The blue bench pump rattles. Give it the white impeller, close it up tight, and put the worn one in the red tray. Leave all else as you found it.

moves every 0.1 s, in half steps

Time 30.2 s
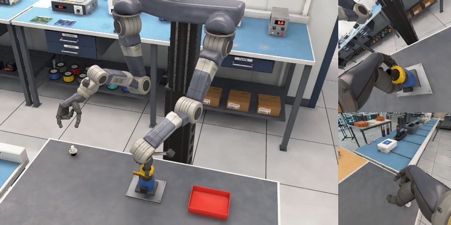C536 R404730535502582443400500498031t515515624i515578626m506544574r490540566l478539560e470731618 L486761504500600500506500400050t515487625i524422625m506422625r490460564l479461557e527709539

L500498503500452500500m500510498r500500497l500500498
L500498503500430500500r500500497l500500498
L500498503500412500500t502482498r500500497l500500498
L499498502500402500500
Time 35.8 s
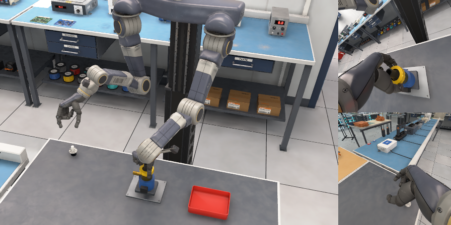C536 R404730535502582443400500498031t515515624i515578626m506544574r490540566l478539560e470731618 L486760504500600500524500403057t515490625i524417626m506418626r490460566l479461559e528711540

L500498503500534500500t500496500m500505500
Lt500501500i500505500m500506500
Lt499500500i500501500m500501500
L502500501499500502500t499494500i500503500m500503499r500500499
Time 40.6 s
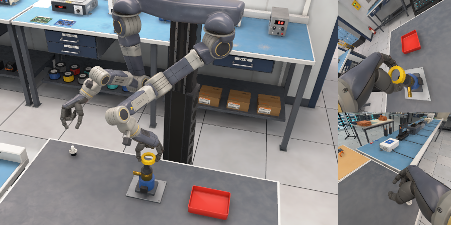C536 R409731533504582443400500493014t515526624i516567625m506543573r490540565l479539559e469731622 L489743504499600500401499487050t515487625i524423625m506423625r490457556l478458551e495701570

R591512468503480502500 L583488480493528500500e513526538
R597512465504478501500t500498500i500502500 L602498476487530501500e534550538
R598514468503478500500 L612500473483534500500e553564537
R599514467502476501500 L614500472480536501500
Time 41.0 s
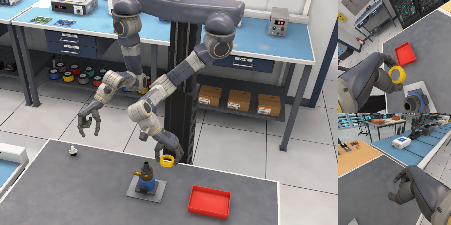C536 R429734526512584447403500477021t515522624i515572625m506543574r490540566l479539560e466732625 L509742498497600492401498510050t515487625i524423625m506423625r490457556l478458551e502710579

R596514467502476501500 L612498473478534500500
R596512467501478498500 L612500473480534498500t502481497
R596514467501478498500 L612500473481534496500
R594514466500476500500 L612500473479534495500
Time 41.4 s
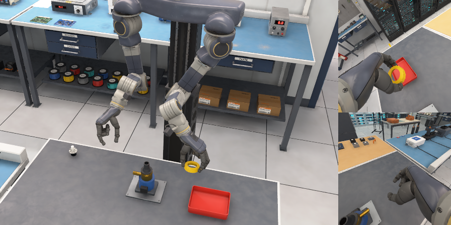C536 R447737519520584450407500463021t515522624i515572625m506543574r490540566l479539560e469732624 L530742492495598480405501533050t515487625i524422625m506423625r490457556l478458551e520724584

R594514466500476500500e529494486 L612500473479534495500e603542520
R593512468498478499500e535494485 L612498473479534495500
R595512469497478498500 L612498473479534492500
R591514471498478499500 L612498473477532491500
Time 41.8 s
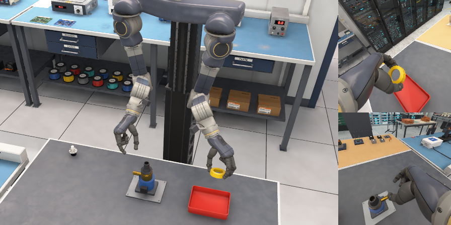C536 R471741511529584454416500446021t515522624i515572625m506543574r490540566l479539560e475731621 L557742484492594466419514558050t516487624i524422625m506423625r490457556l478458551e545732589

R583516472498480499500 L612498473477532491500e675494529
R561528479497482498500 L610500475478532490500e651474535
R538540487497486498500 L609504476480530491500e630462537
R514542498498492499500 L606504477478528490500e619452532
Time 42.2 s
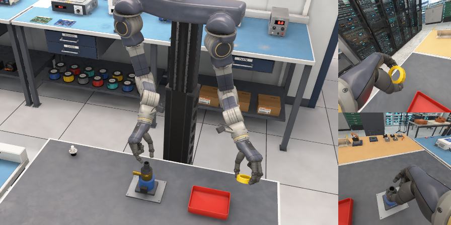C536 R485746506535583457423500436021t515522624i515572625m506543574r490540566l479539560e477730620 L579741478489589455435528570050t516487624i524422625m506423625r490457556l478458551e579728596

R500534503 L598502478478526490500
R496522502 L579502484484520491500
R498514503 L556502490489512495500
L528502498
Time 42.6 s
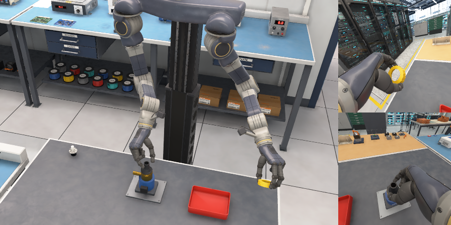C536 R486753505536583458425500434021t515522624i515572625m506543574r490540566l479539560e475730621 L599741472486582445451543576050t516487624i524422625m506423625r490457556l478458551e598717599

L506502502498500499500
hold
hold
R499498502
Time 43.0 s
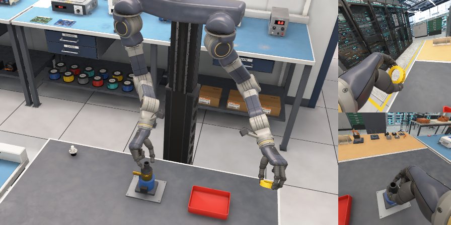C536 R486753506537583458425500434021t515522624i515572625m506543574r490540566l479539560e475730621 L599742472487582445452544576050t516487624i524422625m506423625r490457556l478458551e598717599

hold
R499500502t500505500i500495500 L500498503
R496504499
R496504499498502499500t500505500i500495500
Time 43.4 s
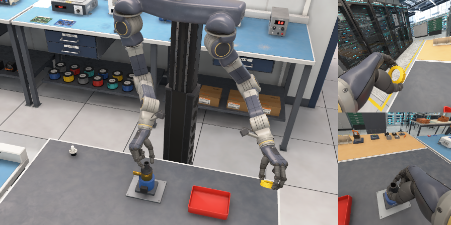C536 R486753505536583458425500434016t515525624i515569625m506543574r490540566l479539560e475730621 L600742472487582445451543576050t516487624i524422625m506423625r490457556l478458551e598717599

Rt500504500i500495500
R498498503500500500500t500504500i500495500
Rt500504500i500495500
Rt500504500i500499500
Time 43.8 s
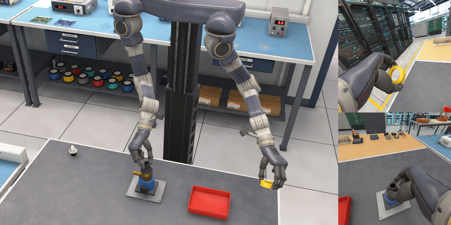C536 R485754505536583458424500435010t515529624i515564626m506543574r490540566l479539560e475730621 L600742472487582445452543576050t516487624i524422625m506423625r490457556l478458551e598717599

Rt500505499i500494498r500500499
R500496503t501511497i502487496m500500497r500500497l500500497
R500490503t502516495i503482494l501500497
R499480502m500500497r500500497
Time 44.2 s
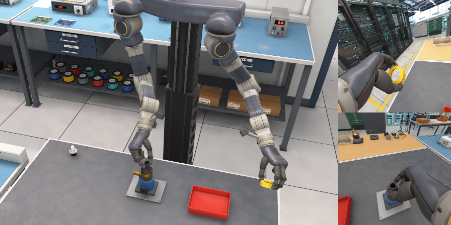C536 R485753505536583458424500435008t515530624i516563625m506543572r490540564l479539557e476730621 L600742472487582445451543576050t516487624i524422625m506423625r490457556l478458551e598717599

R498470503t502517494i503483494m500500497r500500497l501501498
R493462507500502500500i502483494m500500497l501500498
R484460513500506500500t502516495m500500497r500500497l500500498
R466472520500508500500m500500497r500500497l500500498
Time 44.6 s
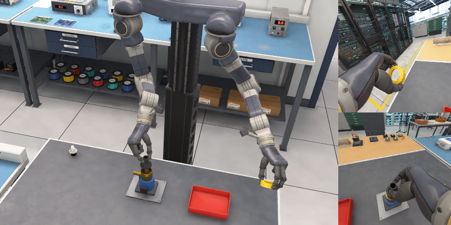C536 R484746506535583457423500436007t515531624i516563625m506544568r490540561l479540555e477730620 L600742472487582445451543576050t516487624i524422625m506423625r490457556l478458551e598717599

R449496528500508500500
R436520536500510500500m500500497r500501497l500501498
R431540540500512500500
R433556536500512500500
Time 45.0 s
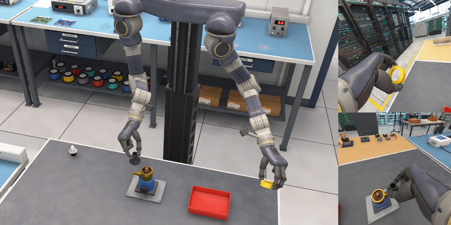C536 R473748511532583455419500441007t515531624i515562625m506544565r490541558l479540553e466732626 L600742472487582445452543576050t516487624i524422625m506423625r490457556l478458551e598717599

R440566534500514500500m500501498r499501499l500501499
R444572532500514500500
R449576531500512500500
R457576526500512500500r500502499
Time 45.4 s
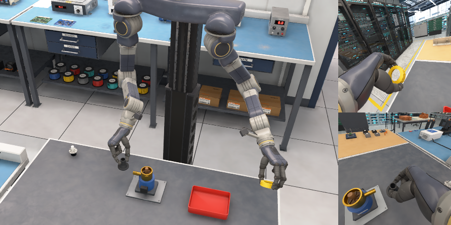C536 R459765519527583452413500450008t515531624i515562625m506545563r490542557l478541552e452732634 L600742472487582445451543576050t516487624i524422625m506423625r490457556l478458551e599717599

R470576518498512499500e469496513
R482564512498508499500
R493544507500504500500
R498528503
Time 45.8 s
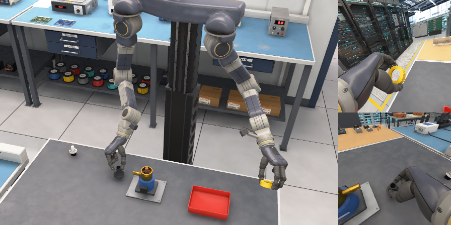C536 R454779521525583450410500456008t515531624i515562625m506545563r490543556l478541551e448731636 L599742472487582445452543576050t516487624i524422625m506423625r490457556l478458551e599717599

R500516503
R500508503
hold
hold
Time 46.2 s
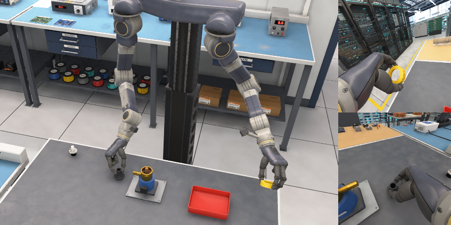C536 R454781521525583450410500456008t515531624i515562625m506545563r490543556l478541551e449731635 L600742472487582445452543576050t516487624i524422625m506423625r490457556l478458551e599717599

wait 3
R498500503
hold
hold
Rt501512496i502487496
R498500503500502500500t500504499i500496499 Lt500481498
R498498503500504500500t500499500i500501500
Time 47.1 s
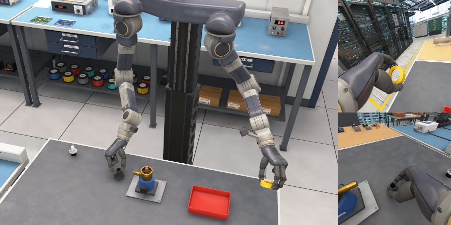C536 R454781521524583450410500457009t515530624i515563625m506545563r490543556l478541551e449731635 L600742472487582445451543576050t516487624i524422625m506423625r490457556l478458551e599717599

Rt500498500i500502500
R499498502500502500500t500497500i500503500
R500498503500504500500t500496500i500504500
R500492503t500495500i500506500m500499505r500498504l500499502
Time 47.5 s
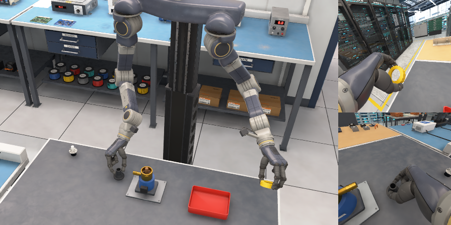C536 R454781521523583449409500459015t515526624i515567625m506545563r490543556l478541551e450731635 L600742472487582445452543576050t515487625i524422625m506423625r490457556l478458551e599717599

R500486503m500498507r500499503l501498506
R499478502m500499508r500498507
R502466501498498499500t500503500i500497500m500500507r500499507l501499506
R512450496498494499500t500506499i500495499l500500503
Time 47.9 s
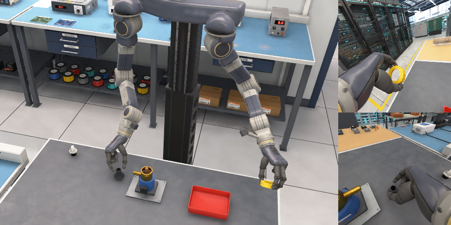C536 R455775521524583449409500458016t515525624i515569625m507543573r490541564l479539559e449731635 L600742472487582445451543576050t515487625i524422625m506423625r490457556l478458551e599717599

R526434487498488499500t500503500i500497500l500500502
R546430476498484499500t500504499i500496499
R564434467498482499500t501508498i501491498m500500498r500500498l500500498
R574436464497482498500t500501500i500498500m500501500r500499500l501500500
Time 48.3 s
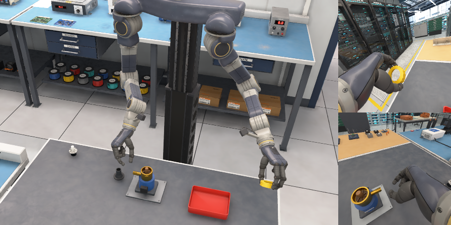C536 R466760515530582451415500448006t515532623i516562624m507543573r490541565l478539559e457732631 L600742472487582445452543576050t515487625i524422625m506423625r490457556l478458551e599717599

R575440462497482498500t501505499i501495499m500500499r500500499l500500499
R572454463497484498500t500495502i499505502m500500502r500500502l500500501e571494464
R567472466496484499500i499504501e562492470
R553500476496486499500i499505501e534494482
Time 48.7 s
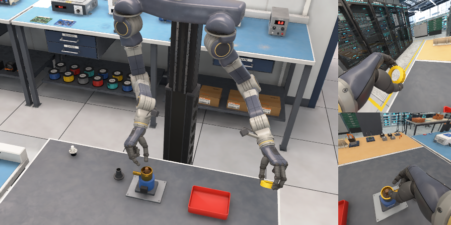C536 R482752507537581454422500437011t515528624i515566625m507543574r490540566l478539559e471731624 L600742472487582445451543576050t515487625i524422625m506423625r490457556l478458551e599717599

R532524486497490498500
R513528495
R502520501
R499512502
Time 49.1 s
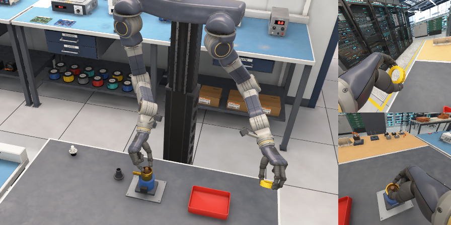C536 R485758505539580454424500435013t515527625i515567625m507543575r490540566l478539559e472731623 L599742472487582445452543576050t515487625i524422625m506423625r490457556l478458551e598717599

R500508503
hold
hold
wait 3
R498502503t500505500i500496500
